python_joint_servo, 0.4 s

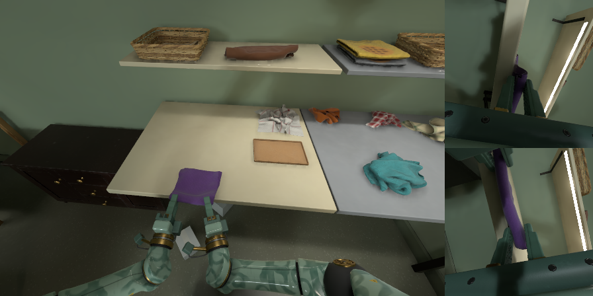R joints 34 4 -100 73 -46 -84 50, 417 90 836, 94 35 2, -1 -2 100, 20. L joints 3 35 -57 95 -71 -70 50, 417 205 833, 100 0 2, -2 1 100, 16. Torso joints 367. Base. Head 6 46. Camera 136 8 1405, 69 7 -72, 10 -99 0
right.servo_j([0.599, 0.078, -1.750, 1.282, -0.802, -1.457, 0.872])
right.gripper.move(0.020)
left.servo_j([0.053, 0.616, -1.001, 1.666, -1.239, -1.221, 0.881])
left.gripper.move(0.016)
torso.move(0.367)
base.move(0.000, 0.000, 0.000)
head.move(0.101, 0.800)

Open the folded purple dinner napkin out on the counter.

right.servo_j([0.603, 0.091, -1.736, 1.317, -0.748, -1.419, 0.828])
right.gripper.move(0.006)
left.servo_j([0.050, 0.630, -0.992, 1.706, -1.164, -1.176, 0.798])
left.gripper.move(0.006)
